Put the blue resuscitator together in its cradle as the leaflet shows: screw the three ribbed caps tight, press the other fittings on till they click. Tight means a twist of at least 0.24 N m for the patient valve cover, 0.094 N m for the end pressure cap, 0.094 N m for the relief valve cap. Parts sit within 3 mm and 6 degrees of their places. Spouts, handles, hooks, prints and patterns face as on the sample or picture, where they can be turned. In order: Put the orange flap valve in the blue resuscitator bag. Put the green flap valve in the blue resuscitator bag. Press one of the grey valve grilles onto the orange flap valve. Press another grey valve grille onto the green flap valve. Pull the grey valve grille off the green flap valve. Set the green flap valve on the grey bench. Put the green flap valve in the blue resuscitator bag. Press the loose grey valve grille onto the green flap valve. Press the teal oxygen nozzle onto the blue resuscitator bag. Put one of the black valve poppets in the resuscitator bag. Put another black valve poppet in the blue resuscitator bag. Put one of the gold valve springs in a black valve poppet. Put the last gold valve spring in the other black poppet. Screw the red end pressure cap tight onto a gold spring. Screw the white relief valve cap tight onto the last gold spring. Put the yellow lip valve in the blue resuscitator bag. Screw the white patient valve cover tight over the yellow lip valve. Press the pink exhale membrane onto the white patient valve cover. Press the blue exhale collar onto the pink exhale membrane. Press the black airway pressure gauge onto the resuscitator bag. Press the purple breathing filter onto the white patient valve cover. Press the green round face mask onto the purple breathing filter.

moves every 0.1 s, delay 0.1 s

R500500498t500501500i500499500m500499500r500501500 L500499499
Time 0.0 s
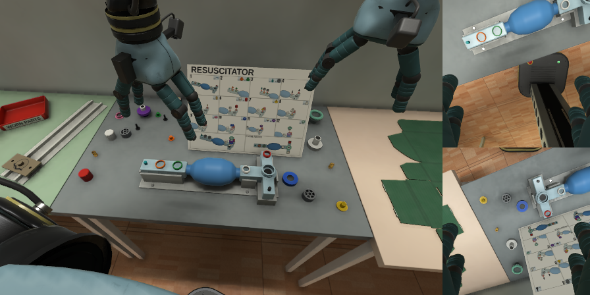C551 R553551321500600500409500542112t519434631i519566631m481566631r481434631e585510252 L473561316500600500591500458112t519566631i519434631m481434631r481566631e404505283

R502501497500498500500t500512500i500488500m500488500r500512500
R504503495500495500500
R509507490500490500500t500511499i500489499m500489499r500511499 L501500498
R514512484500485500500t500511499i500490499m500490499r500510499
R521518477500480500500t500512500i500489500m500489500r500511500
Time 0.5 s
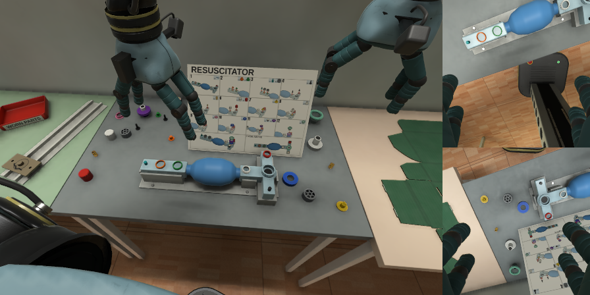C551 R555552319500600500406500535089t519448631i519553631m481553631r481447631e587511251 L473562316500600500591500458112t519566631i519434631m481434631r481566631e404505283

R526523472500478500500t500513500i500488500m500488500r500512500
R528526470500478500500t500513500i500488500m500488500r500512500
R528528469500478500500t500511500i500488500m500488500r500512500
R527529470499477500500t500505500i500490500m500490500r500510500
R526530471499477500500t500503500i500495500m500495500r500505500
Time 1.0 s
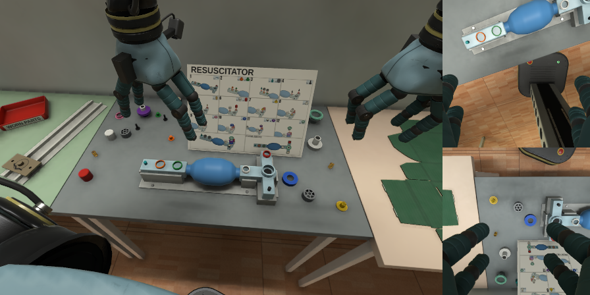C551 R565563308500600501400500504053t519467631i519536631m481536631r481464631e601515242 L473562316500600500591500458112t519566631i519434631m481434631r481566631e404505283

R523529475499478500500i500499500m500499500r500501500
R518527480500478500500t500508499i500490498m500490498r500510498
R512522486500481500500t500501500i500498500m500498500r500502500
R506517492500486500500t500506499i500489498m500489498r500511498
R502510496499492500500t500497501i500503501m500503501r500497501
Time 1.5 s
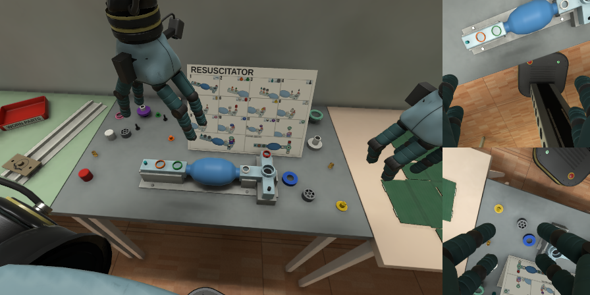C551 R573574299500600500404500473041t519472631i519529631m481529631r481471631e611523233 L473561316500600500591500458112t519566631i519434631m481434631r481566631e404505283

hold
R500501499i500505501m500505501r500495501
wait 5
R500499498
hold
hold
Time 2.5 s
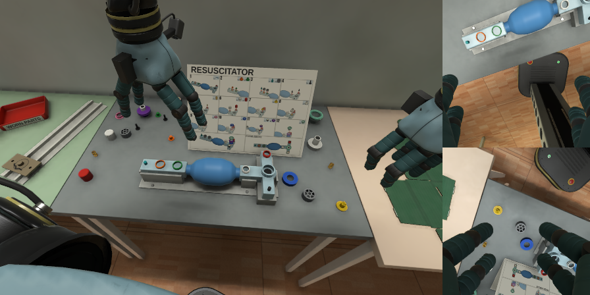C551 R574576299500600499405500468045t519469632i519531631m481531631r481469631e612524233 L473562316500600500591500458112t519566631i519434631m481434631r481566631e404505283

hold
hold
L498499501
L493498507501497499500
L484497518503492496500
R499499499 L472497530505487494500e479519495
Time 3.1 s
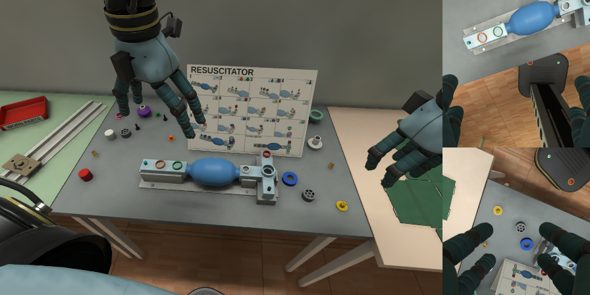C551 R574576299500600499405500468045t519469632i519531631m481531631r481469631e612524232 L472561317500600500592500460112t519566631i519434631m481434631r481566631e403506283

L459500541505482492500e472529493
L448507549505479491500e468539494
L440519553503476490500
L439535552501476491500e471559503
L445551548498478494500e478565510
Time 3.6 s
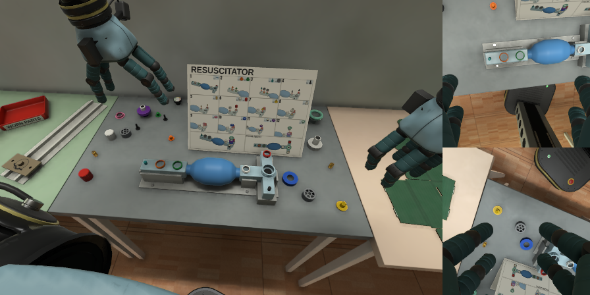C551 R574576299500600500405500468045t519469632i519531631m481531631r481469631e612524232 L453564336513599507598488487112t519566631i519434631m481434631r481566631e392519281

L458565542496482497500e488567518
L475574536495487501500e498566526
L493577529494493504500e508562531
L508574523495498508500e517556535
L518565518496502510500e523543535
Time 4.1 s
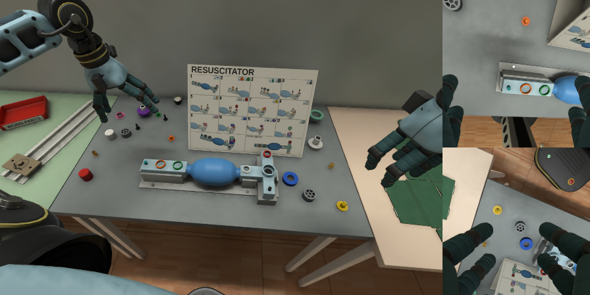C551 R574576299500600499405500468045t519469632i519531631m481531631r481469631e612524232 L440592353516599503598484509112t519566631i519434631m481434631r481566631e387547288

L523552515498504511500e526531533
L522538512500505511500e525522528
L518526508501504509500e520514521
L512515504501503506500
hold
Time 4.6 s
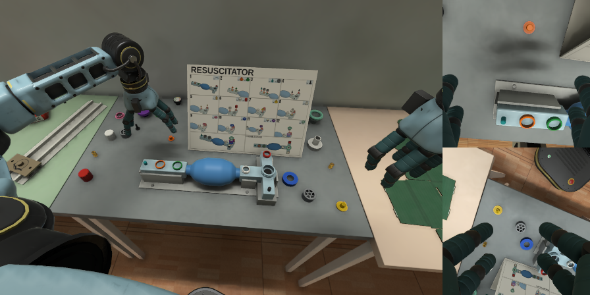C551 R574576298500600499405500468045t519469632i519531631m481531631r481469631e612524232 L447612359502600499600498504112t519566631i519434631m481434631r481566631e396560300

L502501500501501501500
hold
hold
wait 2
L500499498
L500499497
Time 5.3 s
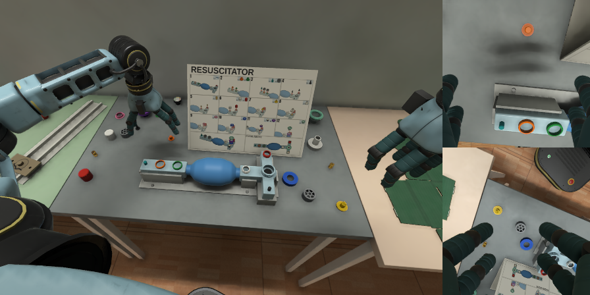C551 R574576298500600499405500468045t519469632i519531631m481531631r481469631e612524232 L448613360500600500600500503112t519566631i519434631m481434631r481566631e398561302

hold
hold
hold
L497503504500498500500t500493500i500507500m500507500r500493500
L495508511500497500500t500488500i500512500m500512500r500488500
L495519521500494500500t500488500i500512500m500512500r500488500
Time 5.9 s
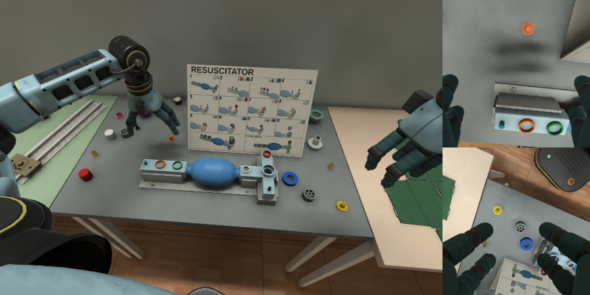C551 R574576298500600499405500468045t519469632i519531631m481531631r481469631e612524232 L448613360500600500600500504112t519564631i519435631m481435631r481565631e398561302

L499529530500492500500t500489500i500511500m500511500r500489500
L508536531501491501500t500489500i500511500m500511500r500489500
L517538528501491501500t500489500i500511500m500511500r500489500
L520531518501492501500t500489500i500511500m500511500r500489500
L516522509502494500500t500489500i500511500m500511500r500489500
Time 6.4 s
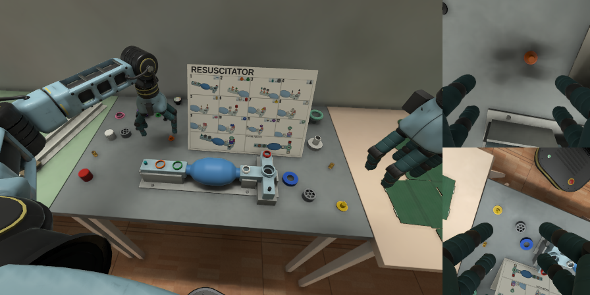C551 R574576298500600499405500468045t519469632i519531631m481531631r481469631e612524232 L449625371500600499599500514075t519545631i519453631m481453631r481547631e406567308

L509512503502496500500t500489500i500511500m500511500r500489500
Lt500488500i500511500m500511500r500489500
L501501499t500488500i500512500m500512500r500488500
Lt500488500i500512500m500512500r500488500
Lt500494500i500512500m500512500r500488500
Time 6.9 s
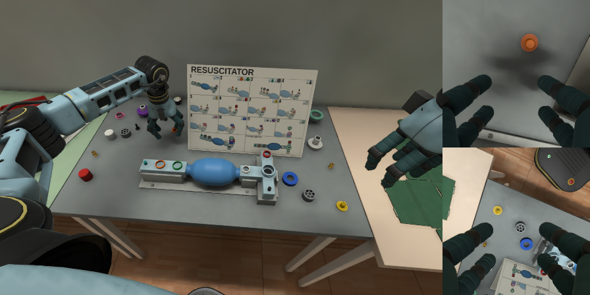C551 R574576298500600499405500468045t519469632i519531631m481531631r481469631e612524232 L453631374500600500598500520042t519527632i519469632m481469632r481531632e410571310

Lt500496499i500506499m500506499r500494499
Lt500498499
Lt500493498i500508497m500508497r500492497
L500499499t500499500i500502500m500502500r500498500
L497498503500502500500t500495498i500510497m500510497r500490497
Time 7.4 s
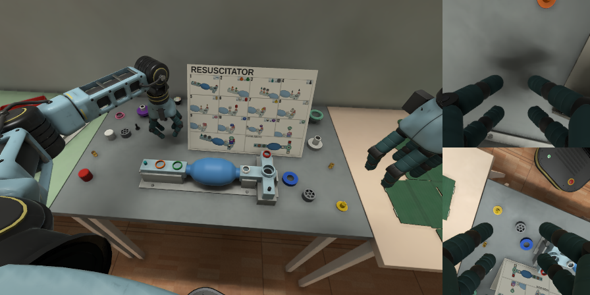C551 R574576298500600499405500468045t519469632i519531631m481531631r481469631e612524232 L453631374500600500598500520021t519518630i519480630m481480630r481520630e410571310

L493497508500504500500t500503501i500499501m500499501r500501501
L490496517500508500500
L491495524500512500500
L500496528500514500500
L510498527501515500500
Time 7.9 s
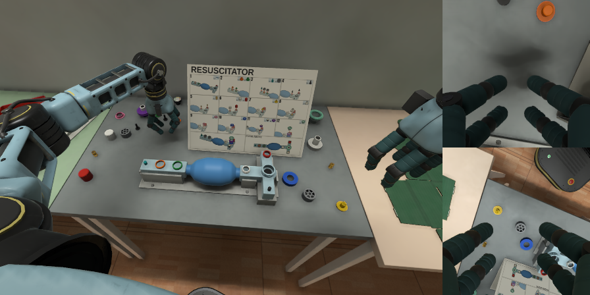C551 R574576298500600499405500468045t519469632i519531631m481531631r481469631e612524232 L450630379500600500599500512020t519519631i519483631m481483631r481517631e413570312

L515501520501512500500
L513503512501509501500
L508503504
hold
L501500499
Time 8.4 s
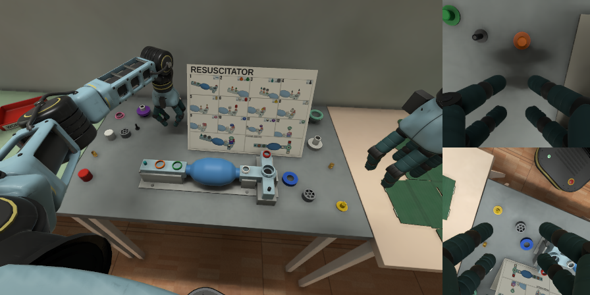C551 R574576298500600499405500468045t519469632i519531631m481531631r481469631e612524232 L454631387500600500600500496021t519519631i519482631m481482631r481518631e423570317

hold
L500499499
hold
L496497499
L491495499
L486492497
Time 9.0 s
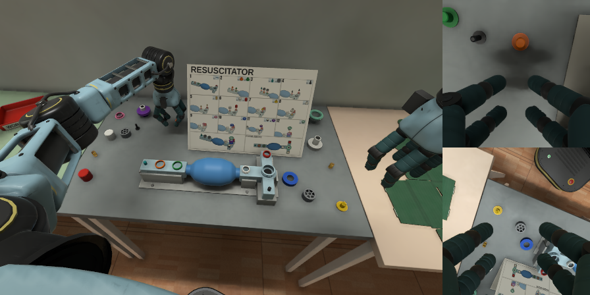C551 R574576298500600499405500468045t519469632i519531631m481531631r481469631e612524232 L454631387499600500600501496021t519519631i519482631m481482631r481518631e424570317

L485489493
L491487488
L500487484
L506491485
L508496488
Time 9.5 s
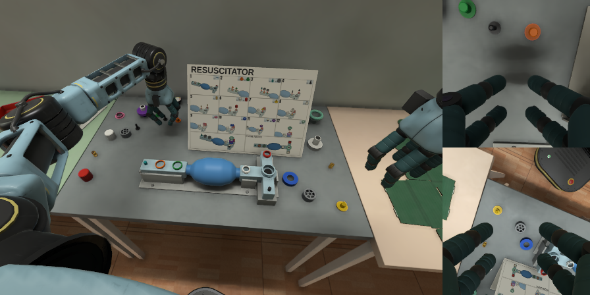C551 R574576298500600499405500468045t519469632i519531631m481531631r481469631e612524232 L450626384499600501600501496021t519519631i519482631m481482631r481518631e418569315

L506499493
hold
L501499498
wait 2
B502503501
B506514505
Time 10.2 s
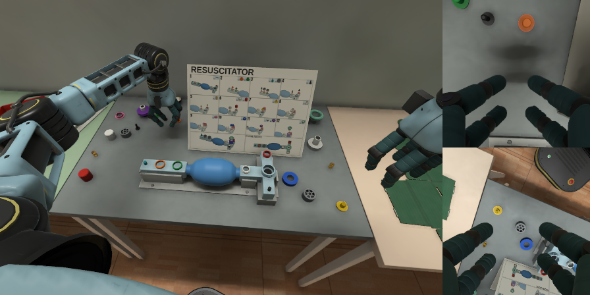C551 R574576298500600499405500468045t519469632i519531631m481531631r481469631e612524232 L452626381499600500600501496021t519519631i519482631m481482631r481518631e416569314

B512528510
B518542514
R494499504500499499500 B522551518
B524555519
R499499499 B523553519
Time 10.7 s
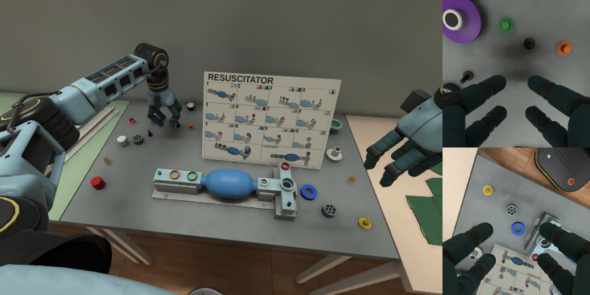C551 R573576299500600500405500468045t519469632i519531631m481531631r481469631e611524233 L452626382499600500600501496021t519519631i519482631m481482631r481518631e416569315

B520546516
B515535512
B509521507
hold
hold
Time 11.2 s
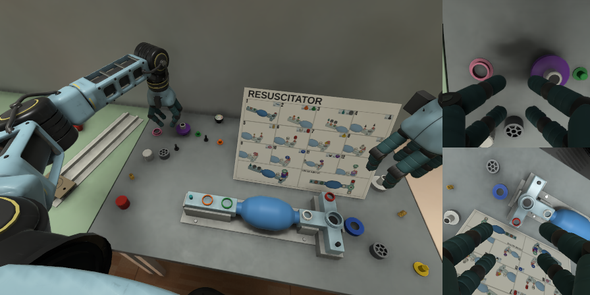C551 R574576298501600500406500467045t519469632i519531631m481531631r481469631e614524230 L453626381500600500600500496021t519519631i519482631m481482631r481518631e417569312

hold
R500500499
hold
hold
hold
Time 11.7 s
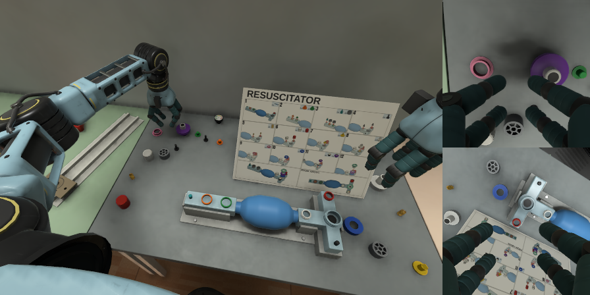C551 R574576299500600500405500467045t519469632i519531631m481531631r481469631e612524232 L452626382499600500600501496021t519519631i519482631m481482631r481518631e416569314

hold
hold
hold
hold
L507499497500499500500
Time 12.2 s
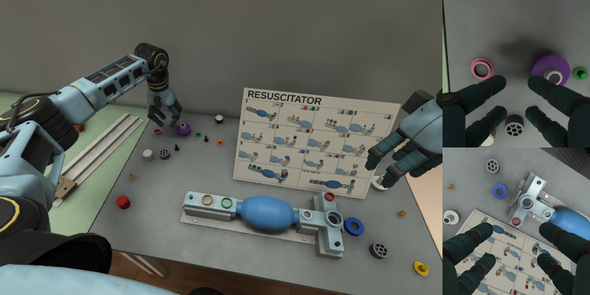C551 R574576298500600500405500467045t519469632i519531631m481531631r481469631e612524232 L452626381499600500600501496021t519519631i519482631m481482631r481518631e416569314

L516498493
L532497488500497500500
L546497484500496500500
L557498480500495500500
L562499478500495500500
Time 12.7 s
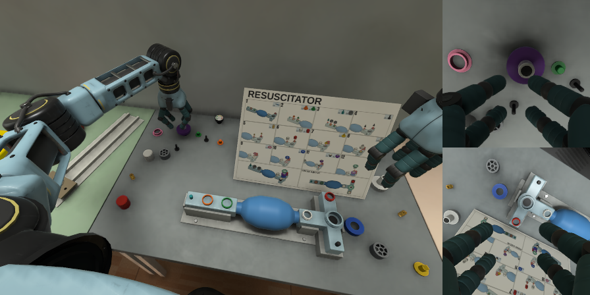C551 R574576298500600500405500467045t519469632i519531631m481531631r481469631e612524232 L463625378499600500600501500021t519519631i519482631m481482631r481518631e419570315

L564500478500495500500
L564501478500495499500
L560505479500495499500
L554510481500496499500
L539514486500497499500
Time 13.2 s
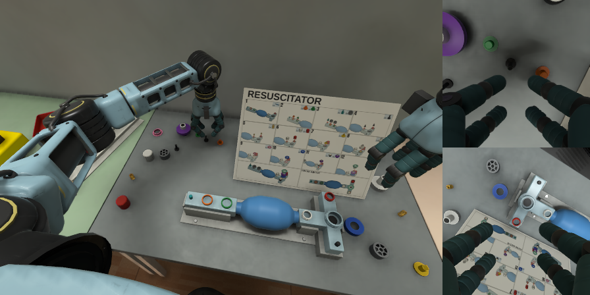C551 R574576298500600500405500467045t519469632i519531631m481531631r481469631e612524232 L490627369499600500600501507021t519519631i519482631m481482631r481518631e431573318

L523514491500497499500
L510510495
hold
hold
hold
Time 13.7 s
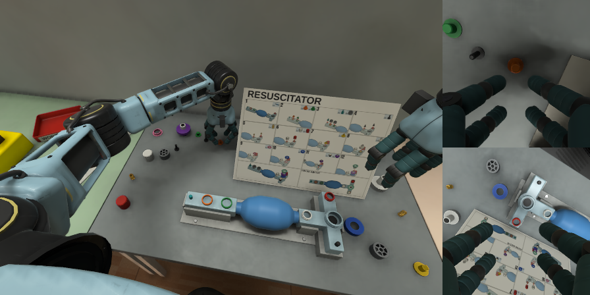C551 R574576298500600500405500467045t519469632i519531631m481531631r481469631e612524232 L498631366500600500599500510021t519519631i519482631m481482631r481518631e438576319

hold
hold
hold
L498499499
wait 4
L500505500500498500500
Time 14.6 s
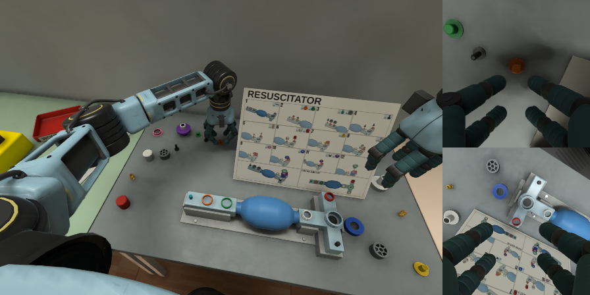C551 R574576298500600500405500467045t519469632i519531631m481531631r481469631e612524232 L498631366500600500599500510021t519519631i519482631m481482631r481518631e438576319

L500510501500496500500
L500518501500495500500
L500522500500495500500
L500521500
L501515499501498500500t500495500i500504500m500504500r500496500
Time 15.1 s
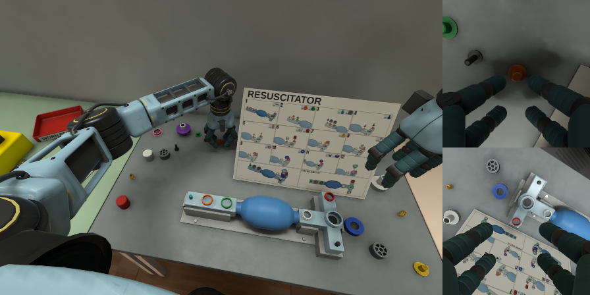C551 R574576298500600500405500467045t519469632i519531631m481531631r481469631e612524232 L498637367500600499599500516021t519519631i519482631m481482631r481518631e439577318

L500508499501499500500
Lt500495500i500504500m500504500r500496500
L499501499t500495500i500504500m500504500r500496500
Lt500495500i500504500m500504500r500496500
Lt500495500i500504500m500504500r500496500
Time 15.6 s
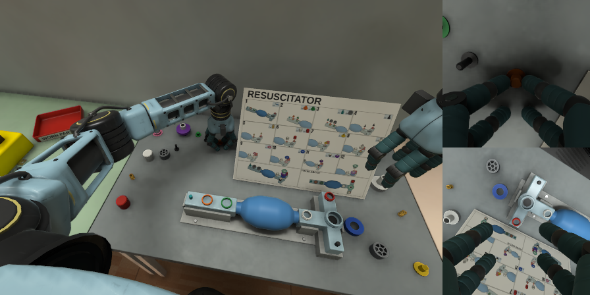C551 R574576298500600500405500467045t519469632i519531631m481531631r481469631e612524232 L498640367500600500599500517009t519512631i519487631m481487631r481513631e440579318

Lt500501500i500499500m500504500r500496500
L500499499500499500500m500504500r500496500
Lt500501499m500504500r500496500
Lm500504500r500496500
Lt500497499i500504499m500502499r500498499
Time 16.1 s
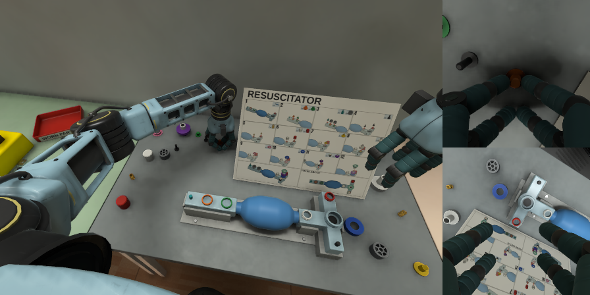C551 R574576298500600500405500467045t519469632i519531631m481531631r481469631e612524232 L498640367500600500598500518010t519512631i519486631m481493631r481507631e440579318

Lt500493498i500510496m500508496r500492496
Lt500490496i500516493m500513493r500487493
L499493499t500490496i500516493m500514493r500486493
L499486498
L494477493
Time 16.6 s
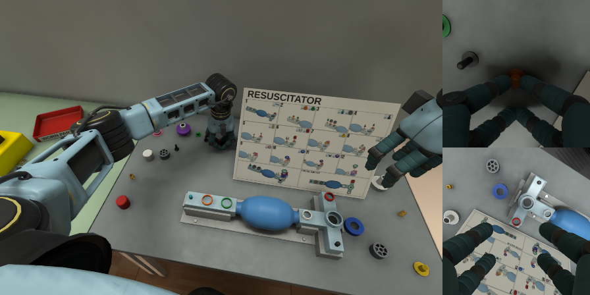C551 R574576298500600500405500467045t519469632i519531631m481531631r481469631e612524232 L498639367500600500598500518006t519510630i519488630m481494630r481506630e440579318

L489472485
L485471470
L483472457
L484476446
L487478442
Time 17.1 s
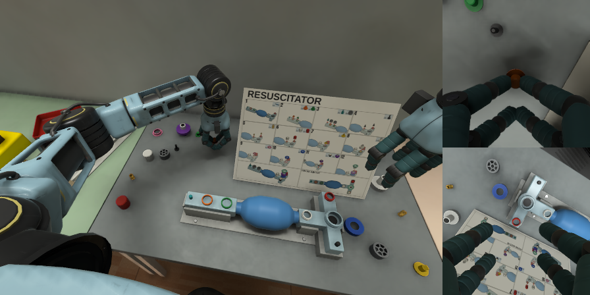C551 R574576298500600500405500467045t519469632i519531631m481531631r481469631e612524232 L493628357500600501598499518006t519510630i519488630m481494630r481506630e430576317

L491481439
L493482438
L495484437
L497485437
L499487437
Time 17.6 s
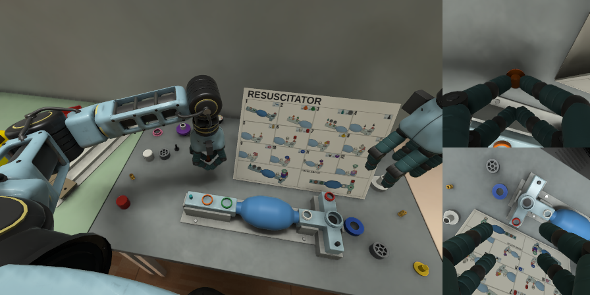C551 R574576298500600500406500467045t519469632i519531631m481531631r481469631e612524232 L490620332500600501598499518006t519510630i519488630m481494630r481506630e417575312

L500489437
L501492441
L501496446
L502501460
L501504473
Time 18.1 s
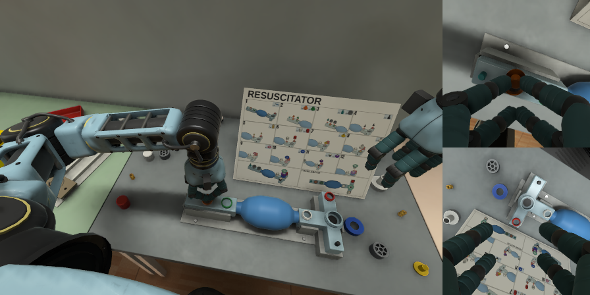C551 R574576299500600500405500467045t519469632i519531631m481531631r481469631e612524232 L490617308500600501598500518006t519510630i519488630m481494630r481506630e415576311

L501505486
hold
hold
hold
L500502501
L500506502
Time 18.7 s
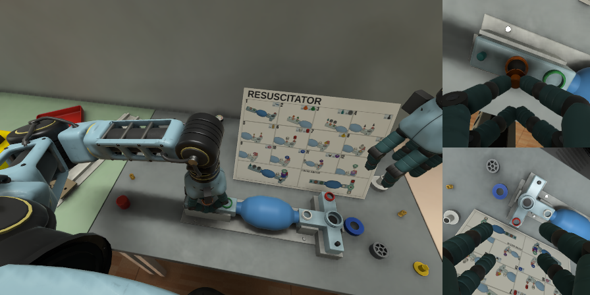C551 R574576299500600500405500467045t519469632i519531631m481531631r481469631e612524232 L490618303500600500598500518006t519510630i519488630m481494630r481506630e416578311

L500510503
L499512503
L499511501
L500508500
L500504499
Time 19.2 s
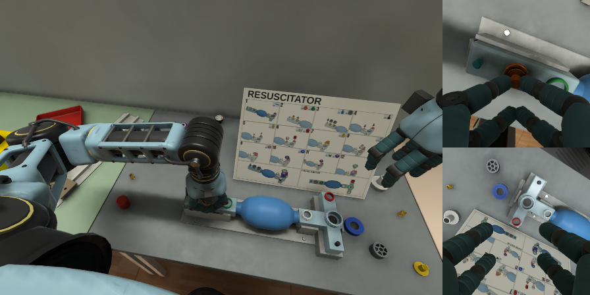C551 R574576299500600500405500467045t519469632i519531631m481531631r481469631e612524232 L490622304500600500598500518006t519510630i519488630m481494630r481506630e415578310

hold
hold
hold
Lt500495498i500508497m500507497r500493497
L500499499t499500500i500501500m500499500r500499500
Lt500502500i500498500m500498500r500502500
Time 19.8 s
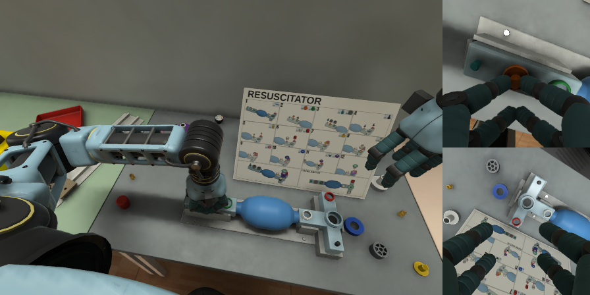C551 R574576299500600500405500467045t519469632i519531631m481531631r481469631e612524232 L490623304500600500598500518006t519510630i519488631m481494630r481506630e415579310

Lt500504500i500496500m500496500r500504500
Lt501506500i500494500m500492500r500509500
Lm500492500r500509500
L499499499i500499500
L499498499t500501500m500496500
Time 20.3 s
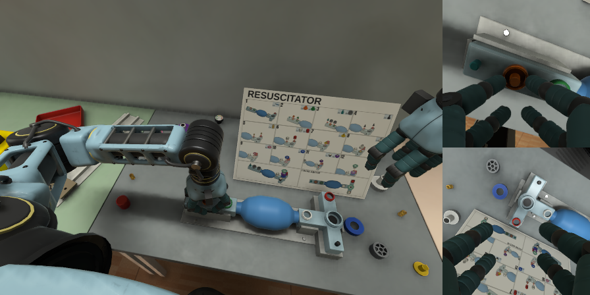C551 R574576299500600500405500467045t519469632i519531631m481531631r481469631e612524232 L491623304500600500598500518019t519517631i519482631m481486630r481514630e415579310

L499492499
L500486501
L498483510
L496484522t500501500i500499500m500498500r500502500
L493489539
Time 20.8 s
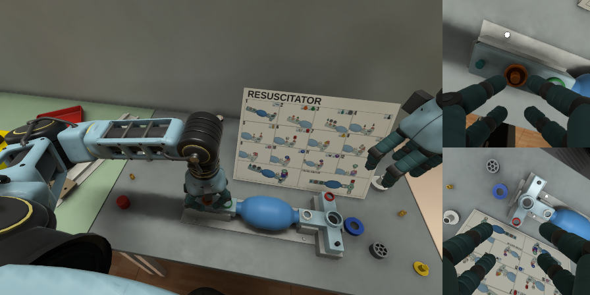C551 R574576299500600500405500467045t519469632i519531631m481531631r481469631e612524232 L490619306500600500598500518019t519517631i519483631m481483631r481517630e415578310

L491495552
L489500561
L489504564
L488507565
L489509565
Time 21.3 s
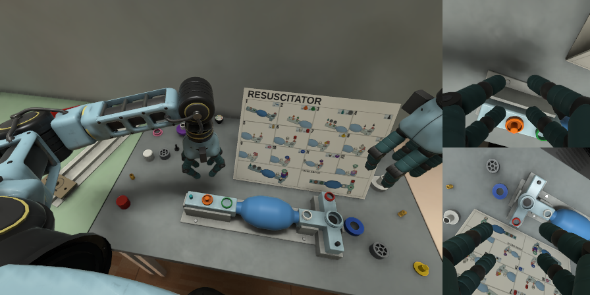C551 R574576299500600500405500467045t519469632i519531631m481531631r481469631e612524232 L486618329500600499598500518020t519518631i519482631m481481631r481518630e413573311

L488510564
L489512564
L489514564
L489517563
L490519558
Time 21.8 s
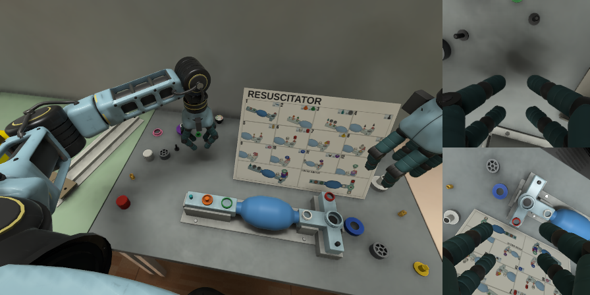C551 R574576298500600500405500467045t519469632i519531631m481531631r481469631e612524232 L482623357500600499598500518021t519518631i519482631m481481631r481518630e418573313

L491521550
L493520536
L495517521
L498511510
hold
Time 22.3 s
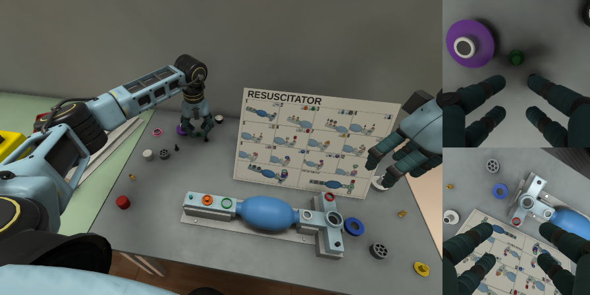C551 R574576298500600500405500467045t519469632i519531631m481531631r481469631e612524232 L478631374500600499598500518021t519518631i519482631m481481631r481518630e427574317

L500501500
hold
hold
L500497499500493500500
L500494499500484500500
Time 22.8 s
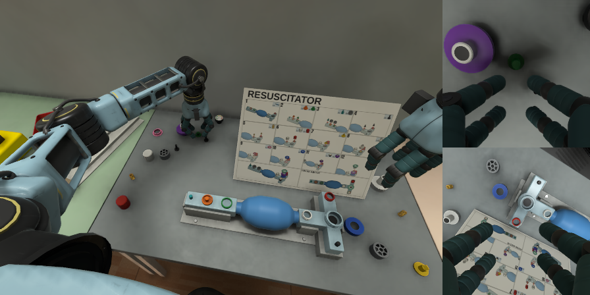C551 R574576298500600500405500467045t519469632i519531631m481531631r481469631e612524232 L479632375500600500598500518021t519518631i519482631m481481631r481518630e428574317

L500488500500471500500
L501484500500460500500
L501482502500453500500
L502484504500449500500
L503490507500448500500
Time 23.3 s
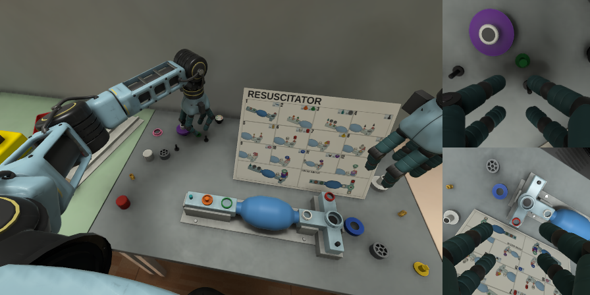C551 R574576298500600500405500467045t519469632i519531631m481531631r481469631e612524232 L479627375500600500578500563021t519518631i519482631m481481631r481518630e428574317

L504497510500448501500
L505505512500448501500
L505511514500448501500
L505515512501449500500
L504515510501451500500
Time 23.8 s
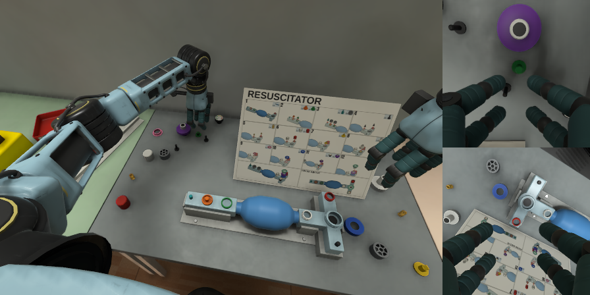C551 R574576298500600500405500467045t519469632i519531631m481531631r481469631e612524232 L480627380500600499512501599021t519518631i519482631m481481631r481518630e434574319

L503512506501461500500
L501508503501472500500
L500504501500484500500
L500501499
L500499499500498500500
